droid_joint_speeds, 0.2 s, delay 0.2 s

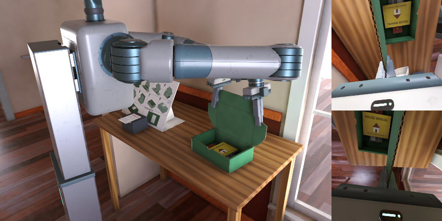R joints 88 33 -103 93 81 -86 -35, 643 -236 202, 0 -21 -98, 99 10 -2, 2. L joints 82 11 -94 83 82 -95 -11, 616 34 203, -4 21 -98, -99 -10 2, 2. Torso joints 828. Base. Camera -199 -924 729, 44 80 -41, 86 -50 -4

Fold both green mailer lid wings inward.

[-0.03, -0.01, 0.04, -0.05, 0.06, -0.09, 0.58, 1.00, -0.04, -0.02, 0.06, -0.04, 0.03, -0.05, 0.60, 1.00, 0.000, 0.000, 0.000, 0.00]
